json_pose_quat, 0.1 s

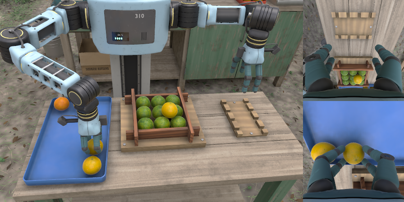R 510 -139 49, 0 0 -100, -100 -1 0, 38, tips 19 -26 131, 19 28 131, -19 28 131, -19 -26 131. L 379 389 200, 0 0 -100, 100 1 0, 100, tips 19 58 131, 19 -58 131, -19 -58 131, -19 58 131. Base. Camera 1055 -17 692, -76 9 -65, 10 99 3
{"right": {"position": [0.510, -0.139, 0.049], "rotation": [0.000, 0.710, -0.705, 0.000], "gripper": 0.038, "thumb": [0.019, -0.026, 0.131], "index": [0.019, 0.028, 0.131], "middle": [-0.019, 0.028, 0.131], "ring": [-0.019, -0.026, 0.131]}, "left": {"position": [0.379, 0.389, 0.200], "rotation": [0.001, -0.705, -0.709, 0.001], "gripper": 0.100, "thumb": [0.019, 0.058, 0.131], "index": [0.019, -0.058, 0.131], "middle": [-0.019, -0.058, 0.131], "ring": [-0.019, 0.058, 0.131]}, "base": [0.000, 0.000, 0.000]}

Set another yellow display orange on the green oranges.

{"right": {"rotation": [0.001, 0.710, -0.705, -0.001], "gripper": 0.021, "thumb": [0.019, -0.018, 0.129], "index": [0.019, 0.014, 0.127], "middle": [-0.019, 0.014, 0.127], "ring": [-0.019, -0.014, 0.127]}, "left": {"gripper": 0.099, "thumb": [0.019, 0.057, 0.131]}}
